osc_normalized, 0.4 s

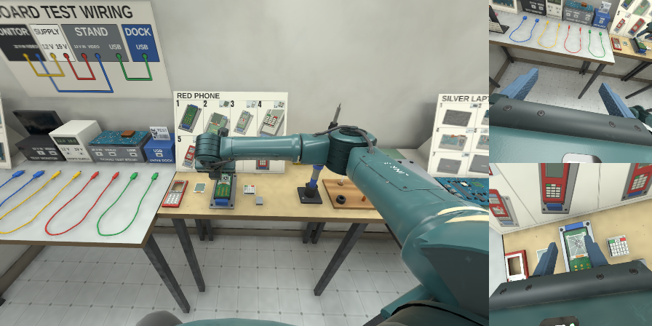R 589 -143 70, 52 -23 -82, -41 -91 -1, 49. L 299 494 213, 79 -36 -50, -43 -90 -4, 110. Base. Head -22 38. Camera 109 -33 486, 73 -30 -61, -38 -93 0

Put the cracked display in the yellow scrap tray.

[-0.010, -0.058, 0.000, -0.004, 0.019, -0.001, 0.12, 0.000, 0.000, 0.000, 0.000, 0.000, 0.000, -1.00, 0.000, 0.000, 0.000, 0.000, 0.000]
